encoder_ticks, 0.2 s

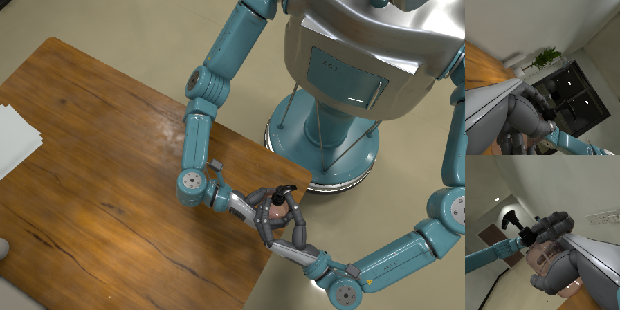R joints 66 13 -39 65 118 -76 6, 538 32 118, -77 63 -13, 63 78 1, 17, tips 15 26 122, 20 64 123, 3 53 124. L joints 88 23 -88 54 7 74 169, 573 12 180, -73 -61 29, -64 77 -1, 28, tips 16 -23 125, 22 -65 125, 5 -66 126. Torso joints 121. Camera 824 55 950, -35 -21 -91, -51 86 0
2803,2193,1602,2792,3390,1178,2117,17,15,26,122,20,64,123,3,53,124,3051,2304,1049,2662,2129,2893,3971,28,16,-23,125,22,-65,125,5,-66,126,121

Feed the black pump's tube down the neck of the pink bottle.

2755,2224,1611,2888,3359,1272,2166,3,18,48,116,20,55,121,4,45,121,3055,2444,1065,2914,2103,2628,3886,41,15,-17,124,22,-74,125,5,-76,125,121
